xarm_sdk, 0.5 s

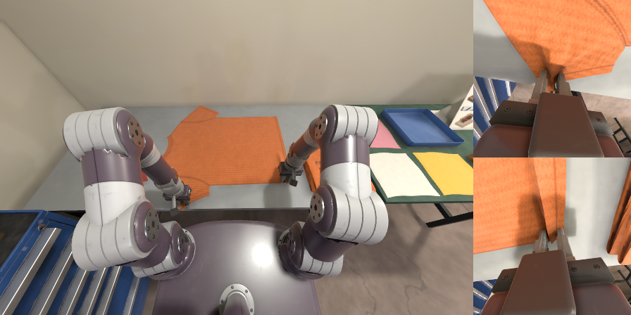R 378 -238 814, 0 0 -100, 2 -100 0, 22. L 266 234 815, 1 0 -100, 1 -100 0, 22. Base. Head 0 54. Camera 13 0 1505, 58 0 -81, 0 -100 0
right.set_servo_cartesian([377.9, -238.4, 814.4, 179.7, -0.1, 1.1])
right.set_gripper_position(196)
left.set_servo_cartesian([265.9, 234.2, 814.6, 179.9, -0.5, 0.7])
left.set_gripper_position(202)
base.move(0.0, 0.0, 0.0)
head.move(-0.1, 54.4)

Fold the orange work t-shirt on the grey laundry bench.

right.set_servo_cartesian([377.3, -238.2, 811.8, 179.7, 0.2, 1.0])
right.set_gripper_position(150)
left.set_servo_cartesian([266.3, 234.2, 813.0, 180.4, -0.5, 0.7])
left.set_gripper_position(158)
